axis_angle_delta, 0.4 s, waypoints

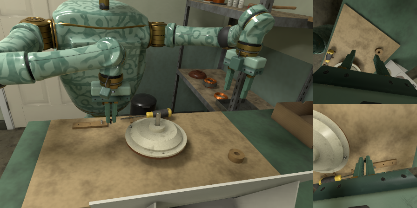R 438 -60 93, -1 -1 -100, -18 -98 1, 8. L 554 319 203, 0 0 -100, 99 14 0, 55. Base. Camera 997 -196 471, -77 41 -48, 42 90 9

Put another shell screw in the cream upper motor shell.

right position: 12.6 7.9 3.0; rotation: 0.41 -0.91 -0.01 0.6; gripper: 0.0
left position: 0.0 0.0 0.0
base: 0.0 0.0 0.0
